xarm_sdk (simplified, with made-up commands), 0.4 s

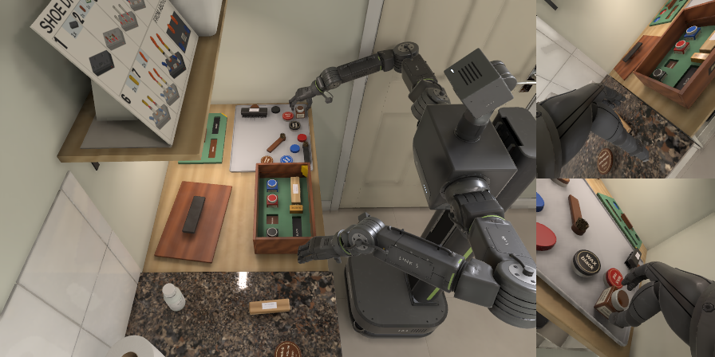R 483 -501 49, 13 -17 -98, 99 5 13, 50, tips 13 8 104, 20 71 105, 5 70 105, -9 34 55, -18 33 50. L 468 283 191, 0 0 -100, -97 25 0, 81, tips 13 10 103, 18 -89 104, 3 -90 105, -11 -90 102, -24 -88 86. Base. Camera 576 732 1088, 3 -63 -78, -100 -1 -3
right.set_servo_cartesian([482.7, -500.6, 49.5, 172.7, 10.1, 91.7])
right.set_gripper_position(526)
right.move_thumb(12.6, 8.0, 104.3)
right.move_index(20.3, 70.7, 105.3)
right.move_middle(5.0, 70.3, 105.0)
right.move_ring(-8.7, 33.9, 55.1)
right.move_little(-18.3, 33.0, 49.8)
left.set_servo_cartesian([468.2, 283.5, 191.0, 179.8, 0.0, -104.4])
left.set_gripper_position(850)
left.move_thumb(12.7, 10.3, 103.3)
left.move_index(17.8, -89.0, 104.3)
left.move_middle(3.4, -89.5, 105.3)
left.move_ring(-10.6, -90.1, 102.1)
left.move_little(-23.7, -87.9, 85.8)
base.move(0.0, 0.0, 0.0)

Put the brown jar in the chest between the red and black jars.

right.set_servo_cartesian([482.1, -500.3, 32.6, 172.8, 10.1, 91.8])
right.set_gripper_position(373)
right.move_thumb(12.7, 15.8, 104.3)
right.move_index(20.3, 62.5, 105.3)
right.move_middle(5.0, 62.2, 105.0)
right.move_ring(-8.8, 33.9, 55.1)
right.move_little(-18.1, 33.0, 49.9)
left.set_servo_cartesian([468.2, 283.3, 191.0, 179.7, -0.1, -104.4])
